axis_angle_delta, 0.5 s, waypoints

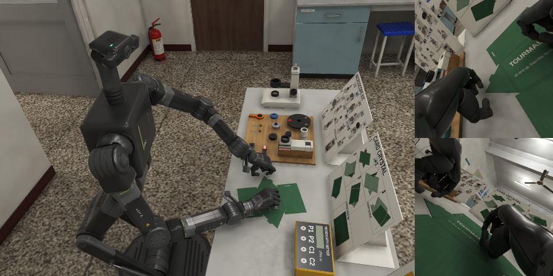R 562 -20 17, 67 33 -67, 60 30 74, 0, tips 16 42 104, 20 53 108, 6 44 68, -10 41 61, -21 40 55. L 515 134 10, -1 14 -99, -99 -11 0, 15, tips 17 -26 106, 17 -68 108, 6 -44 74, -10 -40 66, -21 -39 60. Base. Camera 429 -951 1119, -10 77 -63, 99 6 -9

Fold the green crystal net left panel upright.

right position: -1.0 0.4 -0.5; rotation: -0.05 0.89 -0.46 0.2; gripper: 0.0; thumb: 0.1 -0.3 0.1; index: 0.0 -0.1 -0.1; middle: 0.0 0.0 0.1; ring: 0.0 0.0 0.0; little: 0.1 0.0 0.0
left position: 0.0 0.0 -0.4; rotation: -0.76 0.07 0.64 0.6; gripper: 1.4; thumb: 0.0 0.0 0.0; index: 0.0 0.0 -0.1; middle: 0.0 0.0 0.0; ring: 0.0 0.0 0.0; little: 0.1 0.0 0.0
base: 0.0 0.0 0.0
